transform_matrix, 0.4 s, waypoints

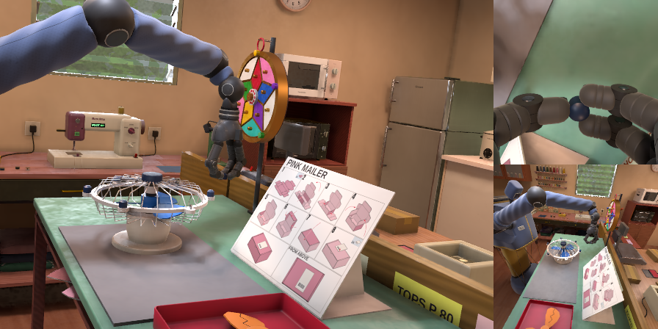R 902 68 1024, 0 0 -100, 73 68 0, 7, tips 0 -16 158, 15 12 160, -15 14 160. Base. Camera 640 -1498 1333, 20 97 -16, 98 -19 10
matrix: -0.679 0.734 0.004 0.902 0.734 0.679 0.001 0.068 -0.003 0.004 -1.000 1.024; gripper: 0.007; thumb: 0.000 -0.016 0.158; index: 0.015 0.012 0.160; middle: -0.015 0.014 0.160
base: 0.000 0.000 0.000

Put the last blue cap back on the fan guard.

matrix: -0.518 0.856 0.000 0.850 0.856 0.518 0.002 -0.066 0.002 0.001 -1.000 1.052; gripper: 0.000; thumb: 0.000 -0.013 0.157; index: 0.015 0.010 0.159; middle: -0.015 0.009 0.158
